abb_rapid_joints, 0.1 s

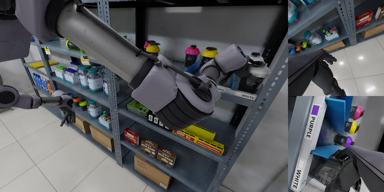R joints 7 55 80 8 -31 -24, 543 -746 1331, 29 -86 -42, 95 32 0, 77, tips 15 0 124, 25 92 125, 5 93 125, -15 99 122, -36 87 109. L joints 0 -3 63 -11 -56 14, 330 263 858, -50 0 -87, -85 -18 49, 96, tips 15 12 123, 26 -105 124, 5 -106 125, -16 -106 122, -40 -102 103. Torso joints 762. Base. Camera -137 -516 1529, 80 32 -50, 39 -92 3
T_ROB_R: MoveAbsJ [7.4,54.8,79.6,7.6,-31.0,-24.2], vmax, fine, tool0;
T_ROB_R: g_MoveTo 77.3;
T_ROB_R: Set_thumb [14.7,0.2,124.1];
T_ROB_R: Set_index [24.6,91.8,125.3];
T_ROB_R: Set_middle [5.0,93.3,125.2];
T_ROB_R: Set_ring [-15.5,99.3,121.8];
T_ROB_R: Set_little [-36.5,87.0,109.3];
T_ROB_L: MoveAbsJ [-0.2,-3.0,62.8,-11.2,-56.3,14.1], vmax, fine, tool0;
T_ROB_L: g_MoveTo 96.0;
T_ROB_L: Set_thumb [15.0,12.0,123.1];
T_ROB_L: Set_index [25.9,-105.4,124.4];
T_ROB_L: Set_middle [5.0,-106.2,125.3];
T_ROB_L: Set_ring [-16.1,-106.4,121.7];
T_ROB_L: Set_little [-39.7,-102.0,103.2];
Set_torso [761.8];
Set_base [0.0,0.0,0.0];

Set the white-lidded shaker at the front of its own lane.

T_ROB_R: MoveAbsJ [7.4,54.8,79.5,7.7,-31.0,-24.3], vmax, fine, tool0;
T_ROB_R: g_MoveTo 81.9;
T_ROB_R: Set_thumb [14.7,-2.7,124.0];
T_ROB_R: Set_index [24.7,94.4,125.4];
T_ROB_R: Set_middle [5.0,96.1,125.2];
T_ROB_R: Set_ring [-15.6,101.7,121.7];
T_ROB_R: Set_little [-36.6,89.7,109.2];
Set_base [0.0,0.1,0.0];
